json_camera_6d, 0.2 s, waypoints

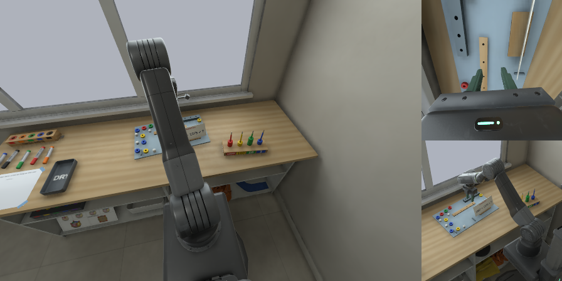R -218 -131 971, -3 67 74, 42 68 -60, 42. Base. Head -11 49. Camera 764, 0 -66 -75
{"arm": {"position": [-0.218, -0.131, 0.971], "rotation": [0.906, -0.291, 0.306, 0.421, 0.683, -0.597], "gripper": 0.042}, "base": [0.000, 0.000, 0.000], "head": [-0.200, 0.854]}

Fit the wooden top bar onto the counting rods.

{"arm": {"position": [-0.257, -0.119, 0.997], "rotation": [0.943, -0.245, 0.224, 0.332, 0.713, -0.617], "gripper": 0.042}, "base": [0.000, 0.000, -0.001], "head": [-0.197, 0.852]}
